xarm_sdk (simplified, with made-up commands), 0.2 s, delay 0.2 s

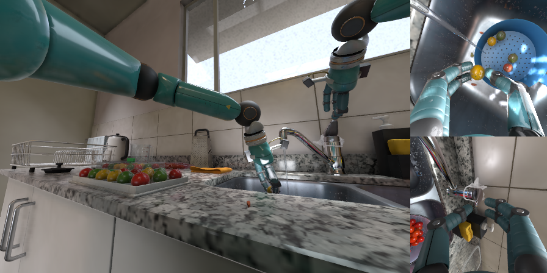R 717 -111 373, 82 0 -57, 57 -1 82, 21, tips 0 -20 145, 12 19 147, -12 19 147. L 632 73 137, 37 -19 -91, -87 -41 -27, 20, tips 0 19 145, 12 -18 146, -12 -20 146. Base. Head 29 -9. Camera 165 41 227, 86 48 15, 49 -87 0
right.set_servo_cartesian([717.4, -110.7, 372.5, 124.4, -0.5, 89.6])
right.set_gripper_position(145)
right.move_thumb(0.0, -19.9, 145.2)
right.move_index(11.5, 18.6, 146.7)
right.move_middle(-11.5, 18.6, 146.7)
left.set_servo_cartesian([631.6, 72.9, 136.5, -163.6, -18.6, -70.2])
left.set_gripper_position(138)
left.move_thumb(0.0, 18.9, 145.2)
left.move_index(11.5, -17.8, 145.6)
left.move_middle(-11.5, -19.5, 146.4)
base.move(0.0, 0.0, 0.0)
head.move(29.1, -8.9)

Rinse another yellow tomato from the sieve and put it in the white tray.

right.set_servo_cartesian([717.6, -110.8, 372.4, 124.5, -0.5, 89.6])
right.set_gripper_position(147)
right.move_thumb(0.0, -19.6, 145.2)
right.move_index(11.5, 18.3, 146.3)
right.move_middle(-11.5, 18.3, 146.3)
left.set_servo_cartesian([586.9, 130.4, 200.8, -167.4, -14.6, -67.8])
left.set_gripper_position(39)
left.move_thumb(0.0, 13.7, 143.6)
left.move_index(11.5, -15.8, 145.1)
left.move_middle(-11.5, -14.1, 144.3)
base.move(0.0, -0.1, 0.0)
